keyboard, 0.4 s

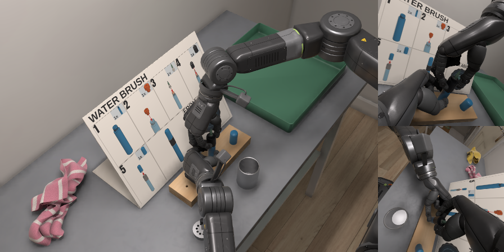R 40 880 698, 28 95 14, -75 31 -58, 19, tips 15 30 124, 24 62 125, 6 65 125, -10 41 58, -21 41 53. L 38 930 693, 43 50 75, 87 0 -50, 7, tips 17 -31 124, 16 -61 126, 6 -45 63, -10 -43 56, -22 -42 51. Camera 1008, -2 76 65, 100 2 0

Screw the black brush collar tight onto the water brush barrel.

R> f1 w2 e47 x15 ring 0 1 -1 little 0 0 -1 L> x7
